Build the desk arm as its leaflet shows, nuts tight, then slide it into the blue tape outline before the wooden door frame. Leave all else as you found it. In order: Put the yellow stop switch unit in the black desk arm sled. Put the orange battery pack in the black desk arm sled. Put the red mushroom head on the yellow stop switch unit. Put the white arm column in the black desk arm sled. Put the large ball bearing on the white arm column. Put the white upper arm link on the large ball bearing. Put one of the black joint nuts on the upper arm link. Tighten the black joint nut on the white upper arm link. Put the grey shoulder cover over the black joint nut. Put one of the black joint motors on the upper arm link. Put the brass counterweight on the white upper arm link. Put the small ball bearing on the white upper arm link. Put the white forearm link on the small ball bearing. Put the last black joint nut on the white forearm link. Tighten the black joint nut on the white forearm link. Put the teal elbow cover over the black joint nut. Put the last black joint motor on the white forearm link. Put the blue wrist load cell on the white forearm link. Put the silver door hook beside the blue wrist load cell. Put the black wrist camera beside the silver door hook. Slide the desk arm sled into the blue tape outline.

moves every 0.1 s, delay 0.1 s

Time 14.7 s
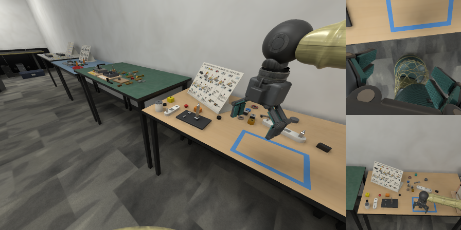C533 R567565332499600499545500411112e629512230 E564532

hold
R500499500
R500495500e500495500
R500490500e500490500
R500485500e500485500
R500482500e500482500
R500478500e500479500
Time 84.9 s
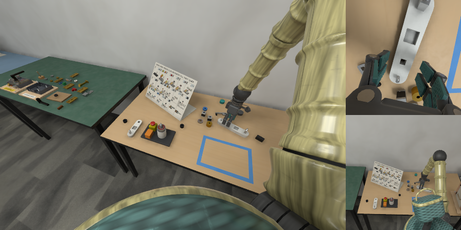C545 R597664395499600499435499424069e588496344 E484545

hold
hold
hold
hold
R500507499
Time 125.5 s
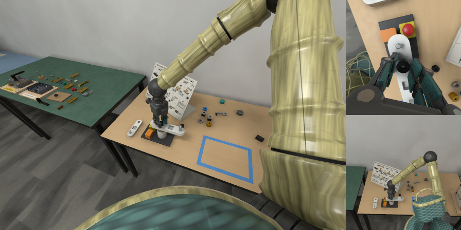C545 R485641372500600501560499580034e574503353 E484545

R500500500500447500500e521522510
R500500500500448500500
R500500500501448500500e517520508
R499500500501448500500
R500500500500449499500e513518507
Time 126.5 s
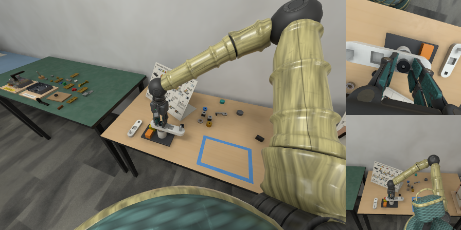C545 R485641372500600500402500521034e589522361 E484545

R500500499500465500486e506510503
R500499500500480500500
hold
hold
hold
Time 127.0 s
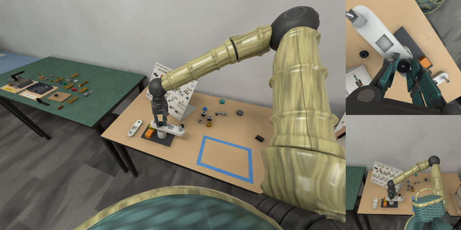C545 R485641372500600500402500479027e591525362 E484545

R500500500500500500492
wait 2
R500500500500515500500
R500501500500531500500e495494498
R500501500500541500500
R500501500500547500500e493489497
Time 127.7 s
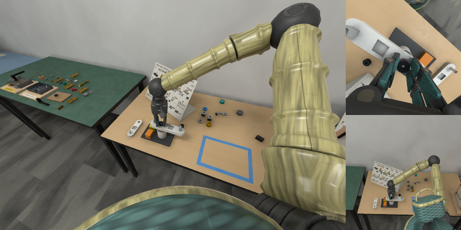C545 R485641372500600500402500518027e589522361 E484545

R500501500500550500500
R500501500500551501500e490485495
R499501500500553500500
R499501500499553500500e487485495
R499501500500552500500
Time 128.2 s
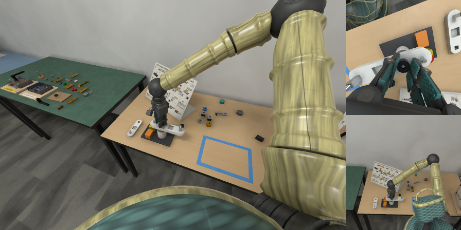C545 R485641372500600500460500592027e583514358 E484545

R500501500500552500500e486482493
R500501500500553500500
R500501500500553500500e482481492
R499501500500552500500
R499501500500552500500e477479489
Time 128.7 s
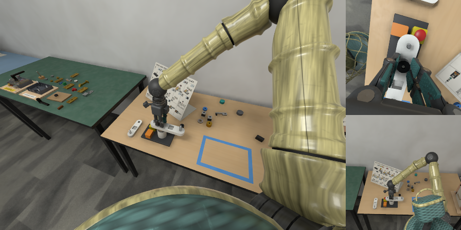C545 R485641372500600500556500583027e574503354 E484545

R499501500500553500500
R500501499500553500500e473478487
R500501499500552500500
R500501499499551500500
R499501499500545500500e472483486
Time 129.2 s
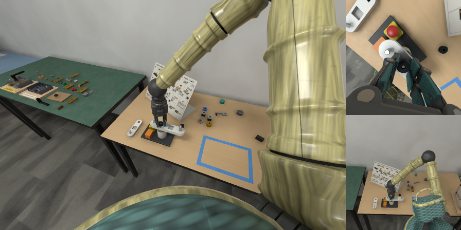C545 R485641372500600500600500498027e559491346 E484545

R499501499500537500500
R500501499500528500500
R500501499500521500500
R500501499500518500500
R500501499500517500500
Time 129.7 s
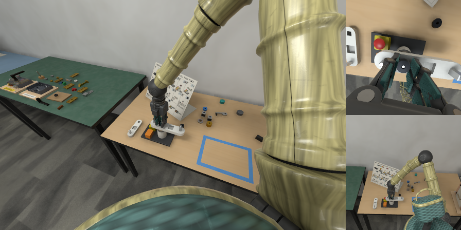C545 R486641372500600500585500447026e549485340 E484545

R499501499500516500500e490496496
R499501499500516500500
R500501499500513500500
R500501499500508500500
R500501499500506500500
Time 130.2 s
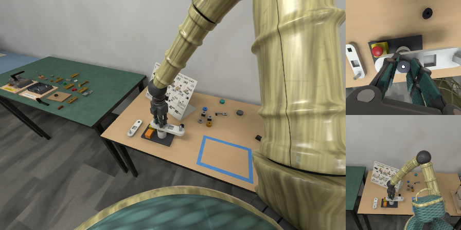C545 R486641372500600500570500428027e544483338 E484545

R500501499500506500500
R500501499500506500500
R500500500500500500500
hold
hold
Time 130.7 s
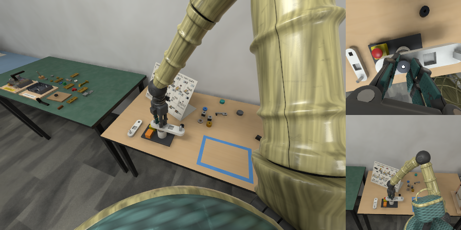C545 R486641372500600500566500425026e543483337 E484545

hold
hold
R500500500500499500515
R500500500500499500514
hold
R499500499500500500500
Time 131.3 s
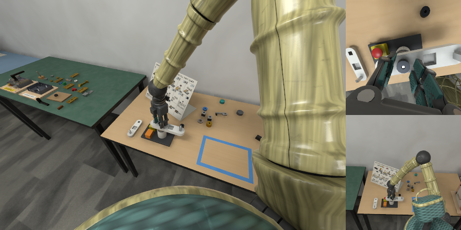C545 R486641372500600500566500425041e543483337 E484545

hold
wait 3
R500499500
hold
hold
hold
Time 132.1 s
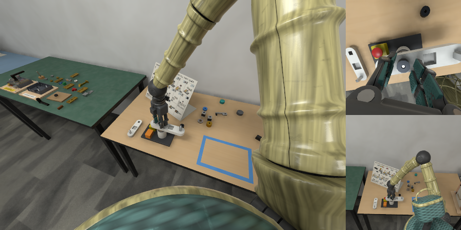C545 R485641372500600500566500425041e543483337 E484545

R502493501
R505486502500500500505
R516484505
R528488509500500500503e532496497
R535496513e535500501
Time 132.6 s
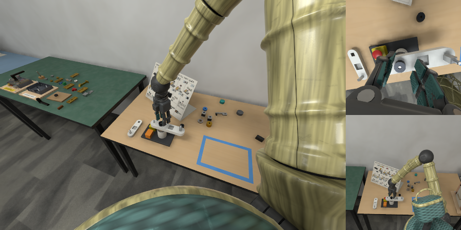C545 R493635375500600500566500425044e553480335 E484545

R538503514e532504503
R544506516e533505504
R550508518500500500504e537507504
R555509520e540509503
R558510521500500499506e542511502
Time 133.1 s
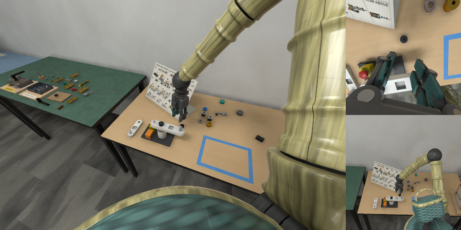C545 R518639384499600500566500425048e574484337 E484545

R559510522e542512501
R558510521501500499503e542513499
R558509521
R558509522
R558510522e541518497
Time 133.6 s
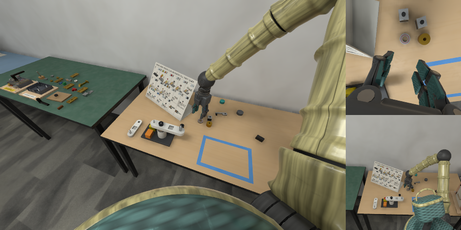C545 R551644396499600500566500425054e597492337 E484545

R558510521500500499505e542520496
R559510521e539520495
R559510522e536520494
R558509522e534522494
R558509521501500499504e532522494
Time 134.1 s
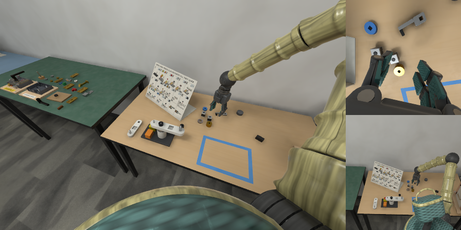C545 R583650408500600499566500425059e621505334 E484545

R558509522e530523494
R558510521e527524495
R554509520e524524496
R548508519500500499504e520522497
R542507516
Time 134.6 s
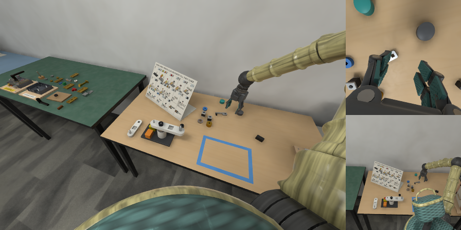C545 R614656419500600499566500425067e636518331 E484545

R536507513
R531509512
R526512510501500500500e509518502
R517514507e507516503
R508512503501500499504e502510504
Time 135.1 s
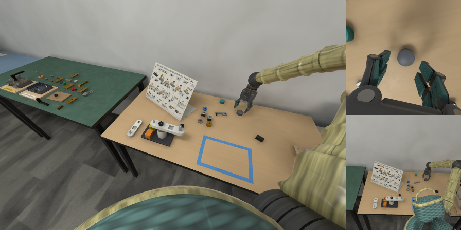C545 R630662425499600499566500425067e641528332 E484545

R501506501
hold
R497498499500500500497
hold
hold
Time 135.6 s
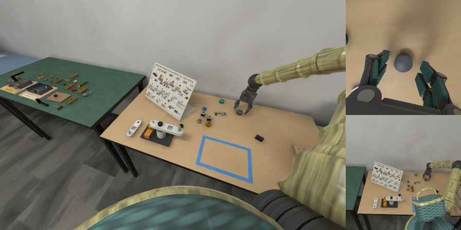C545 R629664425500600500566500425068e639529332 E484545

hold
R500499499
hold
hold
hold
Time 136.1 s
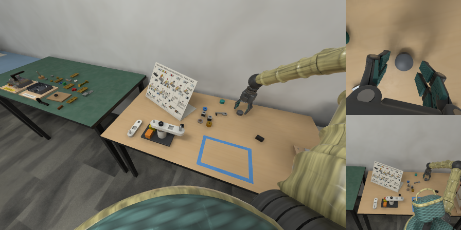C545 R631664425500600500566500425068e642529333 E484545

hold
R500507500
R500514499
R499516499
R499514499
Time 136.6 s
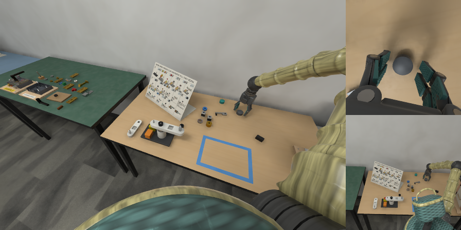C545 R630669425500600500566500425068e640532334 E484545

R500507499
R500502499
hold
R500500500501500500487
hold
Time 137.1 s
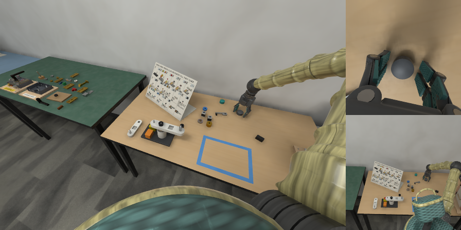C545 R631672425500600500566500425067e640533335 E484545

hold
hold
R499499499500500500481
hold
hold
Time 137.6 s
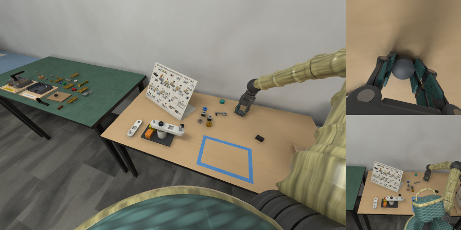C545 R631671425500600501567501425043e641533335 E484545

hold
R499499500
R499499500500500499490
hold
R500499499500500500500
R500499499
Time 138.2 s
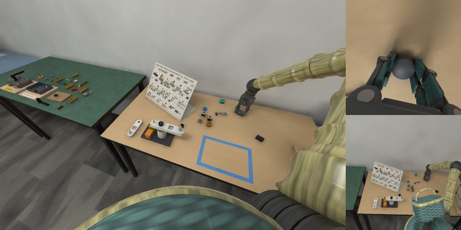C545 R631671425500600500567500425043e640533335 E484545

R499498500
R497492499
R493486497e501492495
R483482493e498486494
R472481490e493481496
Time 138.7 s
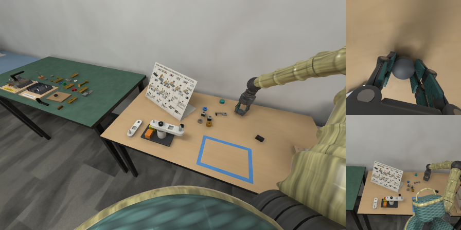C545 R627667424500600501566500425043e639529333 E484545

R465483488e489479499
R462486486e486479501
R457488484e484480502
R452487483e481480503
R448487482499501500500e477477504
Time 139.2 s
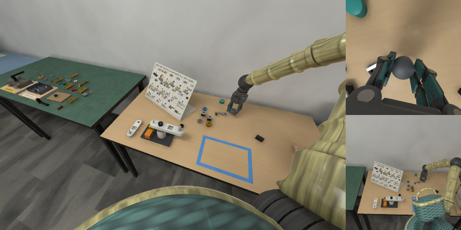C545 R605659416501600501566500425043e630515334 E484545

R446488481e474477505
R445488480e472476505
R444488479e470476504
R443486479e467477504
R443486480e466478504
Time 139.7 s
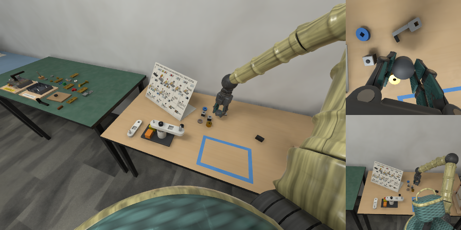C545 R576653405501600501566500425043e613502337 E484545

R443486480500501501500e464479504
R444487480e463480503
R444487480e463482502
R443487480e462484501
R443487479e462484500
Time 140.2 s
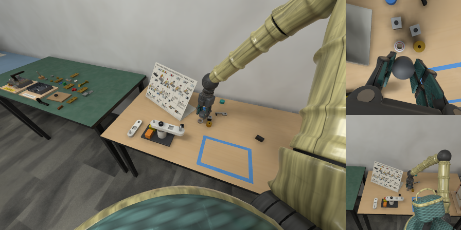C545 R545645394501600501565500424043e590490338 E484545

R444486479e462485499
R444486480e462486498
R443487480499501501500e462488497
R445487481e463490496
R448488482e466491496
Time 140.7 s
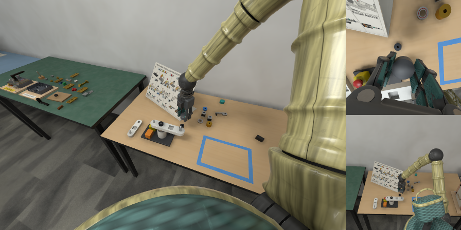C545 R514638382501600500564500423043e568482336 E484545

R455489484e472493496
R462491487e476495496
R468493490e480497497
R471495491e482498498
R473498490500500500500e481500499
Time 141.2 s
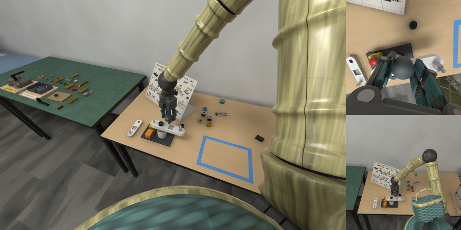C545 R493634375500600500564500423043e553479334 E484545

R475502491e480501500
R482506494
R491509497
R497506499
hold
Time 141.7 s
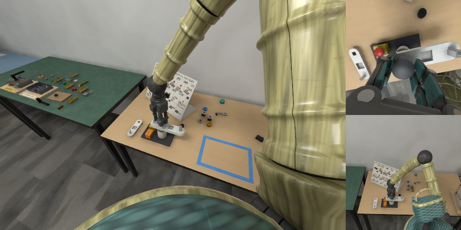C545 R486637372500600500564500423043e545481335 E484545

R500499499
R500500499
hold
R500502500
R501503500
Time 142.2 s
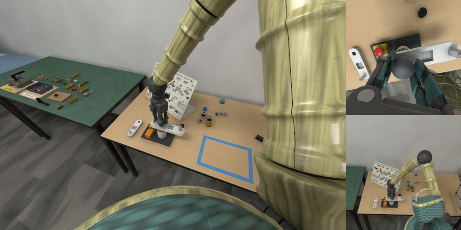C545 R486637372500600500564500423043e545481335 E484545

R501505499
R500505499
R500505500
R500506500
R500509500
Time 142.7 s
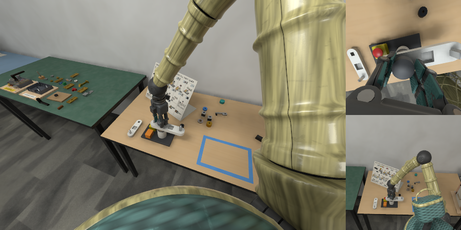C545 R486639372500600501564501423043e543481336 E484545

R500511501
R500513501
R500515501
R500500501499500500500
hold
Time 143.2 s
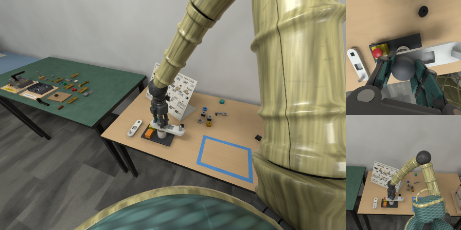C545 R486640372499600501564501423043e543481335 E484545

hold
hold
R499499500
hold
R500501500
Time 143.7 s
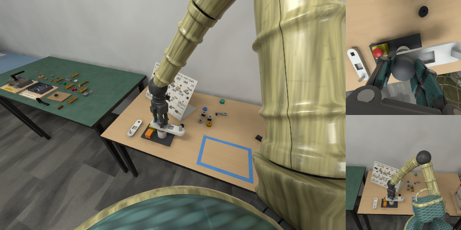C545 R486639372500600501564501423043e543481335 E484545

R500501499
R500502499
R500503500
R500503500
R499503500
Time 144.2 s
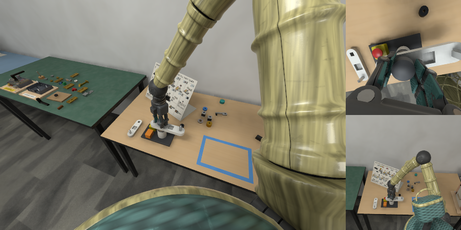C545 R486640372499600501564501423043e543482336 E484545

hold
R500503500
hold
R499503500
R498503500499500499500
R499503501
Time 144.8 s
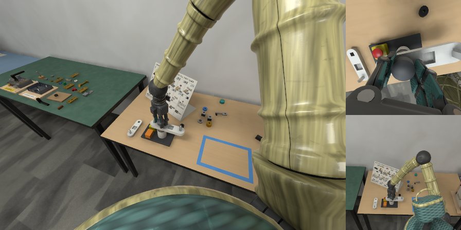C545 R486640372500600501564501423043e542482336 E484545

R500503501
hold
R500500498
R499502498
R499503500
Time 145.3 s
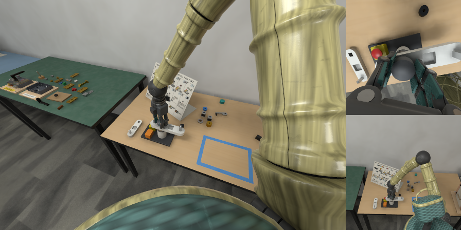C545 R486641372500600500564500423043e541482336 E484545

R500504500
R500503500
R500503499
R499503500
R500504500
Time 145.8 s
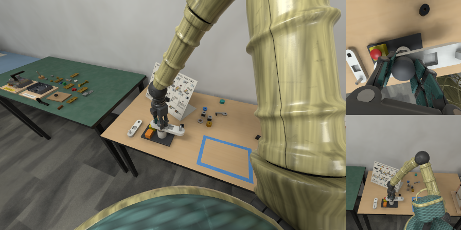C545 R486643372500600500564500423043e541483337 E484545

R500505500
hold
R500504499500500500500
R500504499499500500500
hold
R500503499499500499500
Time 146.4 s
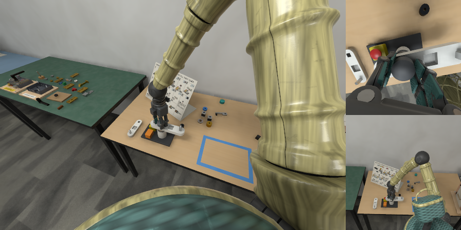C545 R486643372500600499564499423043e541484338 E484545

R500500500500500500500
hold
hold
hold
hold
hold
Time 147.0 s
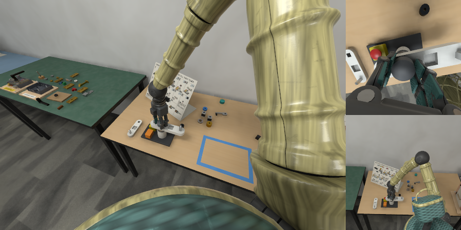C545 R486643372500600499564499423043e541483337 E484545

R500499500
hold
R499499500501500500500
hold
hold
hold
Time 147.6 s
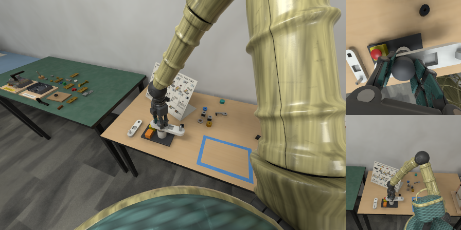C545 R486643372500600500564500423043e540483337 E484545

R501500500500500500514
R500500500500500500507
hold
hold
hold
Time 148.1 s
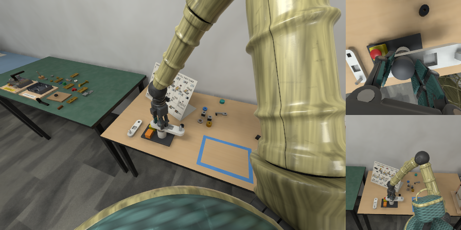C545 R486643372501600500564500423049e540483337 E484545

hold
R499497500
R499495500
hold
hold
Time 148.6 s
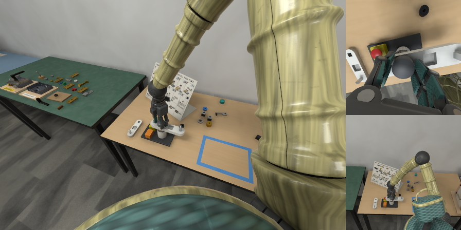C545 R486642372501600500564500423049e541482336 E484545

hold
R500500500500500500486
hold
hold
hold
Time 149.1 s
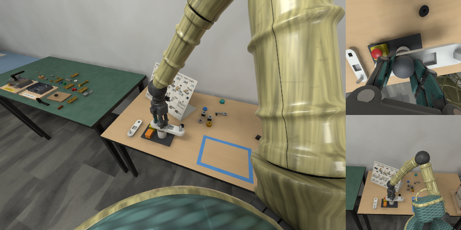C545 R486642372500600500564500423043e541482336 E484545

hold
hold
R500501500500500500490
R500503500
R500505500
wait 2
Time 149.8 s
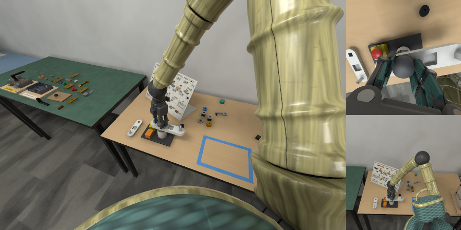C545 R485642373500600501564500423043e540482336 E484545

hold
hold
R500503500
R500501500499500500514
hold
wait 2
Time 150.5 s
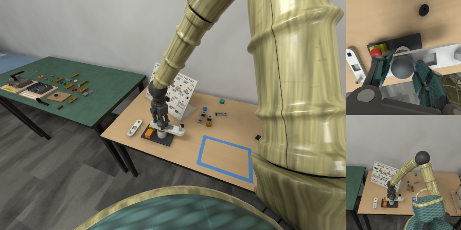C545 R486642372500600500565500424056e541483337 E484545

hold
hold
R500493501
R502485502500502500500
R510478507501505500500e519489491
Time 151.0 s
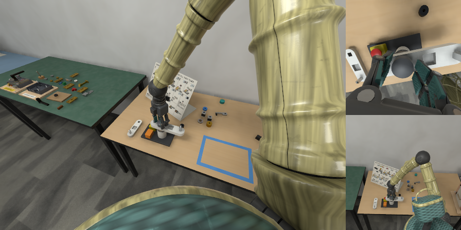C545 R486639373500600499564499423056e543481335 E484545

R519476512501509500503e526489490
R529480518500513500500e528491491
R536485522499515500496
R541489526500518500500
R545491529500520500500e525498497
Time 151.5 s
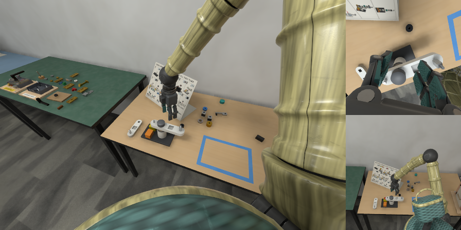C545 R503630383500600500542500409060e557477331 E484545

R547491530500521500500e527500498
R549493530500521500500e524500498
R549493531500521499500e520501498
R548494531500521499492e518503500
R548498530501522499500e517505502
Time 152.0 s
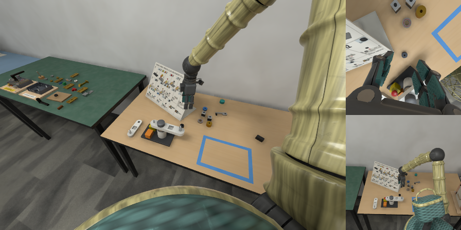C545 R530626400500600499503499400051e572478331 E484545

R549503531501522499500e514508506
R548511530500521500500
R544519528500519500500
R537528524501516499500
R529532519501513499503e503522522
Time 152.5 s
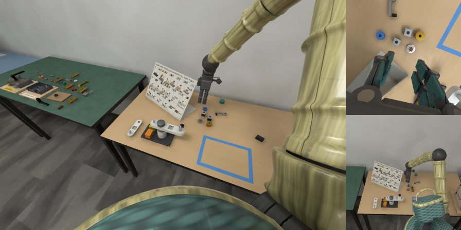C545 R554634416499600499466499406051e578486338 E484545

R518532512500509499500e503521520
R510529507501505500500
R504522503501502500496
R500514500
R499506499
